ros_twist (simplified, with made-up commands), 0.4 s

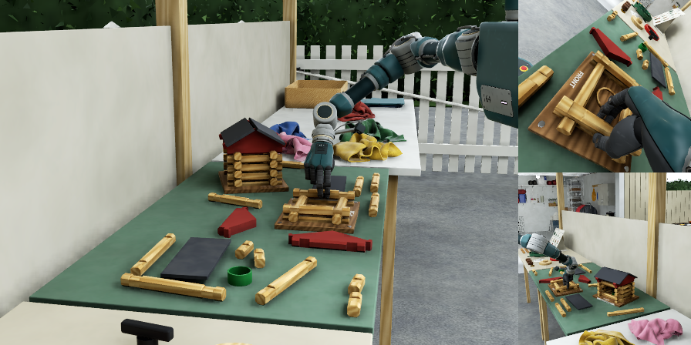R 394 -363 48, 0 0 -100, 36 93 0, 20, tips 15 28 124, 24 63 125, 6 63 125, -10 42 56, -22 42 51. Base. Camera 811 1352 524, -13 -96 -23, -99 14 -1

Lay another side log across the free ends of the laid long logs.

twist: {linear: {x: -0.002, y: -0.001, z: 0.004}, angular: {x: 0.00, y: 0.00, z: 0.00}}
gripper: {position: 0.037}
thumb: {thumb_x: 0.000, thumb_y: -0.024, thumb_z: 0.000}
index: {index_x: 0.001, index_y: 0.030, index_z: 0.000}
middle: {middle_x: 0.000, middle_y: 0.027, middle_z: 0.000}
ring: {ring_x: 0.001, ring_y: -0.005, ring_z: 0.006}
little: {little_x: -0.001, little_y: -0.001, little_z: 0.005}
cmd_vel: {linear: {x: 0.000, y: 0.000}, angular: {z: 0.000}}
